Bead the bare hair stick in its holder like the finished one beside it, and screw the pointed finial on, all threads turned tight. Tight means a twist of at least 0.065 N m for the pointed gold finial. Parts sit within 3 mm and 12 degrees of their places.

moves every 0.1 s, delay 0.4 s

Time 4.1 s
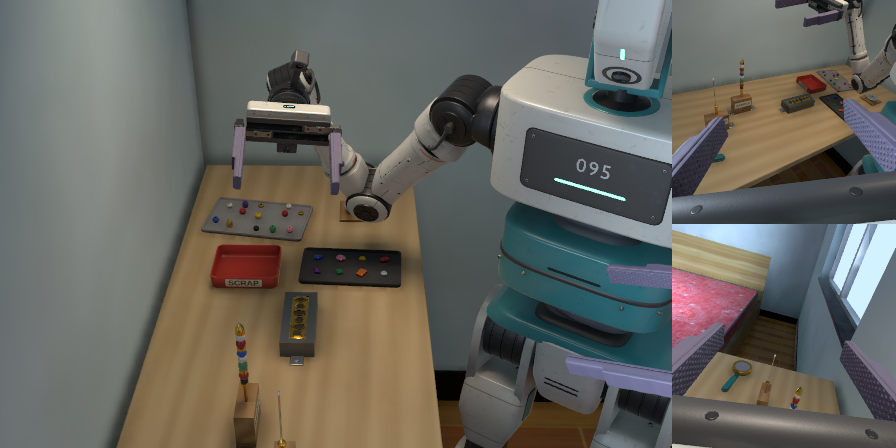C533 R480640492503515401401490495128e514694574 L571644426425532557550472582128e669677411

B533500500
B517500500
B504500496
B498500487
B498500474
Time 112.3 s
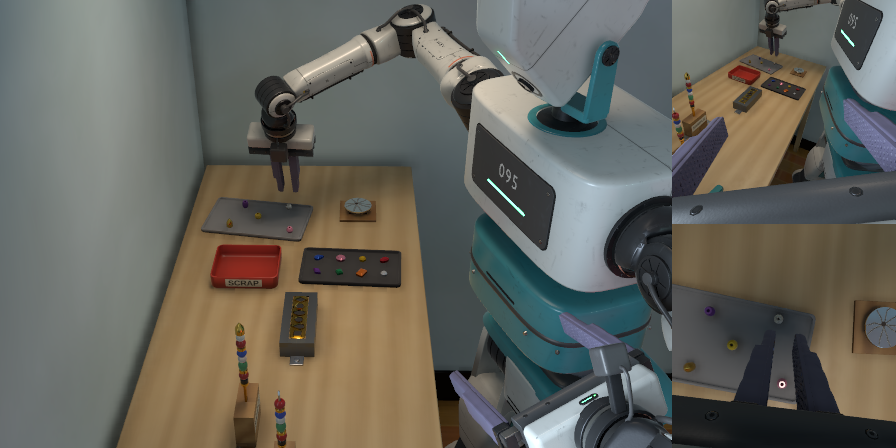C533 R472716617505594534599499488020e536630620 L547645412473532591589471536128e614677370

R500502501
hold
hold
hold
hold
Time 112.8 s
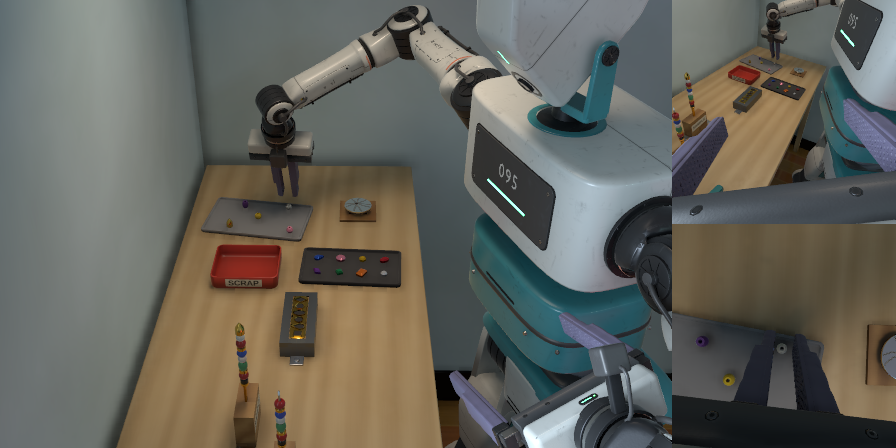C533 R471723625505594534599500488020e535630620 L547645412473532591589471536128e614677370

hold
R499499499
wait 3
R501506500
R501512501
R500515501
R500515500
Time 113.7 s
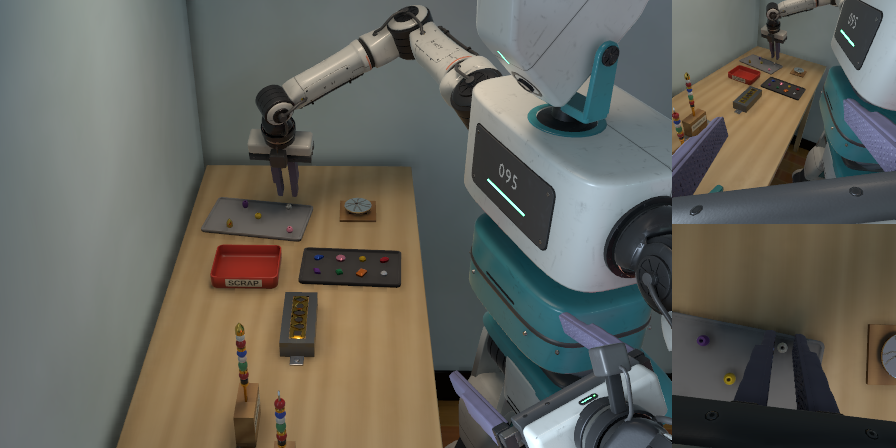C533 R471723625504594534599500488020e535630620 L547645412473532591589471536128e614677370

R500511500
R500506500500500500489
R500503500
R500502500
hold
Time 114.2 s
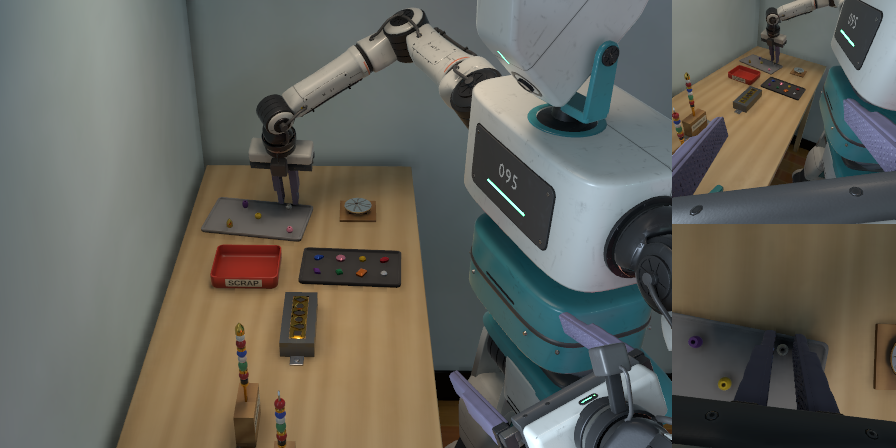C533 R471729625504594534599500488020e533632620 L547645412473532591589471536128e614677370

R500501500
R500501500500500500497
R500501500500500500497
R500501500500500500505
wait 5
R500493500
R500482499
R500468495e511495505
R501459489
